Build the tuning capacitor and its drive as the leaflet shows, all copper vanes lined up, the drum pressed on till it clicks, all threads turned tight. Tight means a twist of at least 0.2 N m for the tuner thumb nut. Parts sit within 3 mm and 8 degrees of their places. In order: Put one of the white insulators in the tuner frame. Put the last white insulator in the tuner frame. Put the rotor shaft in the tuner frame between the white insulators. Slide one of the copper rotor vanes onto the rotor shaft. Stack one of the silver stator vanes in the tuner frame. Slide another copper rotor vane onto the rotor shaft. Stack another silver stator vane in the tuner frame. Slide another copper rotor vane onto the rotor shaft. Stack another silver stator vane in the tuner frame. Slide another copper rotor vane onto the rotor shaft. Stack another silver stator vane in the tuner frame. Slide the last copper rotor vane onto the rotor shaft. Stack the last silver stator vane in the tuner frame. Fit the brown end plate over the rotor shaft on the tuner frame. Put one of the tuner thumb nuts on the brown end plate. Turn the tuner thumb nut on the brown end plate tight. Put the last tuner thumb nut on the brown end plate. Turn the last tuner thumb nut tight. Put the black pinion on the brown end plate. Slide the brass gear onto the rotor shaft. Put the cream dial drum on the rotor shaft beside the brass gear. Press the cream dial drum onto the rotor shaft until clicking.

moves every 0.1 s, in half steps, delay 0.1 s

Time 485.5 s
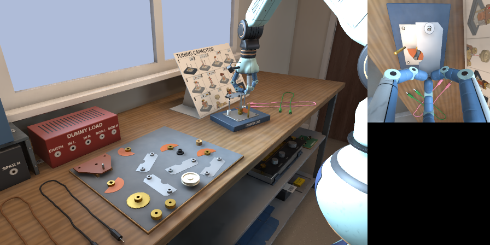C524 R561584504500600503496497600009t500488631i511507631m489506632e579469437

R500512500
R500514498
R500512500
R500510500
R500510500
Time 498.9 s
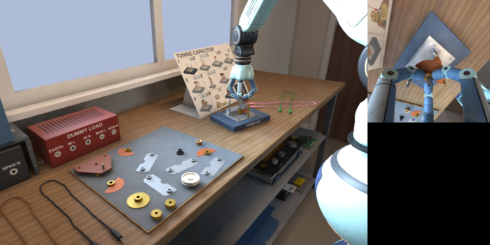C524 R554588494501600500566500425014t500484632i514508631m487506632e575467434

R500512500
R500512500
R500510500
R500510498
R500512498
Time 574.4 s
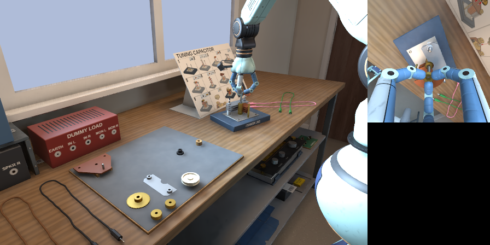C524 R555582494500600500540500592014t500484632i512507631m486507631e577464432

R500512498
R500512500
R500510500
R500510500m512492490
R500512500
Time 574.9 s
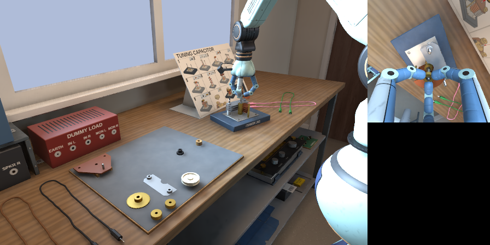C524 R555585494500600500540500592014t500484632i513507631m486507631e576466433

R500512500
R500510500
R500510500
R500512500
R500512500
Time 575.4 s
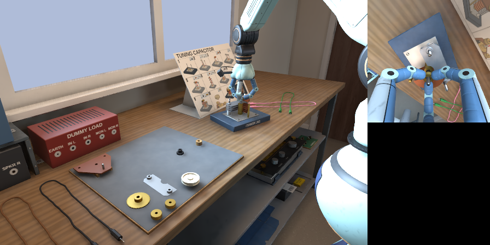C524 R555588494500600500540500592014t500484632i512507631m486507631e576467434

R500510500
R500510500
R500512500
R500510500
hold
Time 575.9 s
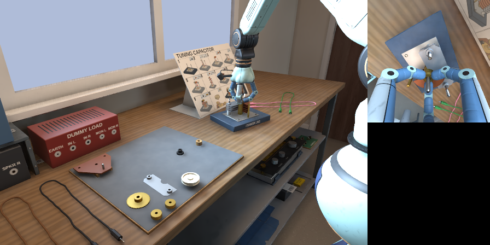C524 R555591494500600500540500592014t500484632i512507631m486507631e575469436

R502502498
hold
hold
Rt500506496i492495494m509494493
R500500500t500502499i497499498m503498498
Rt500499500i501501500m499501500
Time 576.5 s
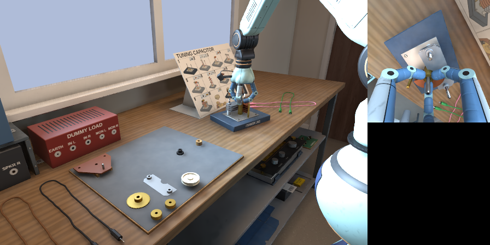C524 R555591494500600500540500592015t500484632i513507631m486507631e575469436

Rt500496500i503502500m497502500
Rt500496500i503502500m497502500
hold
Ri502501500m498501500
R500492500t500499500
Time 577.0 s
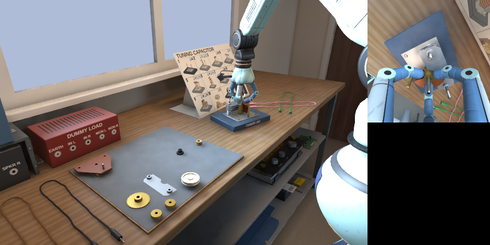C524 R555591494500600500540500592022t500480632i516509631m483509631e575469436

R500480500
R500458500
R500440500t500502500i500500501m501500501
R492440490i498499500m502499500
R482454476500498500500i500500501m501500501
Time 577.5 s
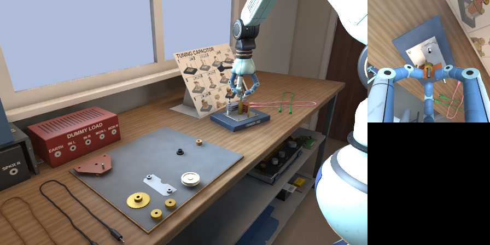C524 R555581494500600500540500592024t500480632i517510632m482510632e576465432

R463474457500492500500t500503499i497498498m503498498
R445494435500484500500t500500501i500500501m500500501
R430508419500468500500
R426516412498454500500
R424518408498440500500
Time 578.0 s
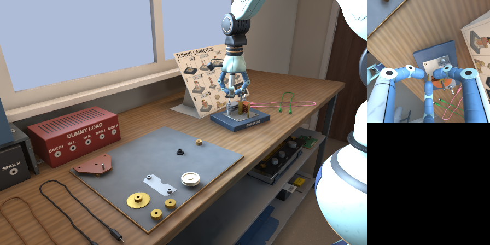C524 R541578477500600501522499598021t500481633i516509632m484509632e573458422

R424520408498430500500
R424520408498424500500
R424520406498420500500
R424520406498422502500
R422522406498422502500
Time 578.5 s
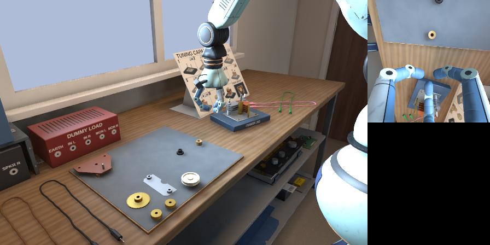C524 R520583452501600500454500589021t500481633i516509633m484509633e562457413

R422522408498422502500
R422522408498422500500
R426522408498422500500
R424522406498420502500
R424522408498426502500
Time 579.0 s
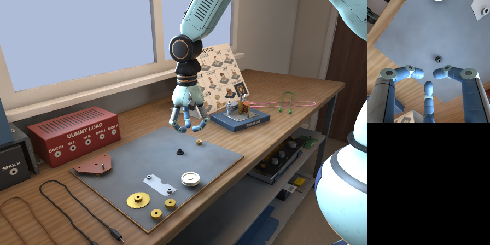C524 R499589426501600500406501533021t500481633i516509633m484509633e550460403

R422522408498430502500
R424522410498442502500
R428522411500456500500
R438526423500472500500
R451532439498486502500
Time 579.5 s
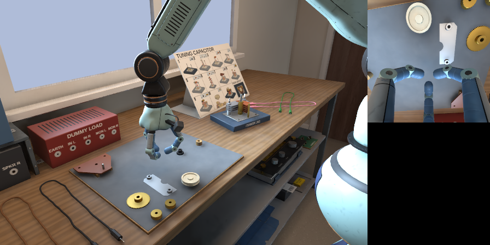C524 R479595401501600501402501478021t500481633i516509633m484509633e536468392

R469530461498494502500
R488524484
R496516496
hold
hold
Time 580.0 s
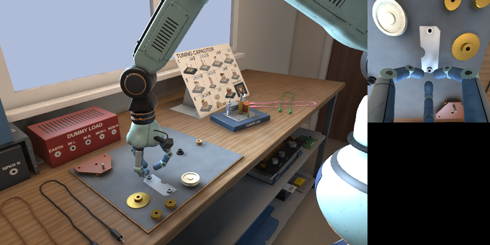C524 R473602394501600500403501474021t500481633i516509633m484509633e530475388

hold
R500500500
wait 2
R498508500
R498516500
R500526500
R500532500
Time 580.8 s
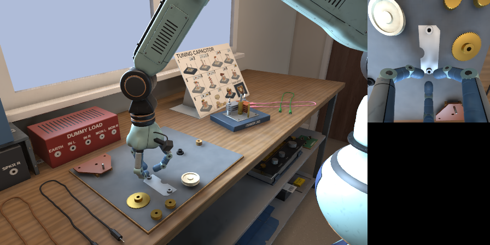C524 R473603394500600500403500474021t500481633i516509633m484509633e529476388

R500526500
R500514500
R500508500
hold
Ri501500501
